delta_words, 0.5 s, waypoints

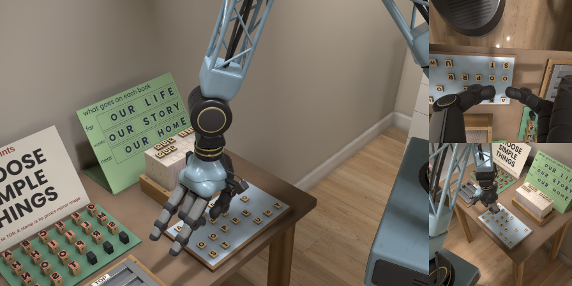R -30 741 796, -4 100 -4, -71 -6 -70, 17, tips 0 -21 157, 30 122 159, 0 19 160, -30 125 157. Camera 1608, -1 56 83, 100 2 0

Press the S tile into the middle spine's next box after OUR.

R right 12 down 42 near 37 tipaway 1 tipright 1 open 1t500500500i500503497m500500500r500499501
